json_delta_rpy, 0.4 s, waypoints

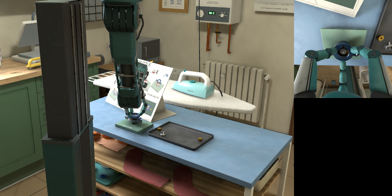R 34 460 78, 0 0 -100, 52 -85 0, 43, tips 0 -28 151, 28 16 151, -25 14 151. Base. Camera 307 -1081 691, -13 94 -32, 99 14 1

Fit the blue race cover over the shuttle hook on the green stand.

{"arm": {"position": {"x": 0.0, "y": -0.1, "z": -8.3}, "rotation": {"roll": 0.0, "pitch": 0.0, "yaw": -0.4}, "grip": 0.19, "thumb": {"thumb_x": 0.0, "thumb_y": 8.8, "thumb_z": -2.7}, "index": {"index_x": -14.0, "index_y": -8.7, "index_z": -5.7}, "middle": {"middle_x": 13.0, "middle_y": -8.0, "middle_z": -6.0}}, "base": {"forward": -0.1, "left": 0.0, "turn_left": 0.0}}
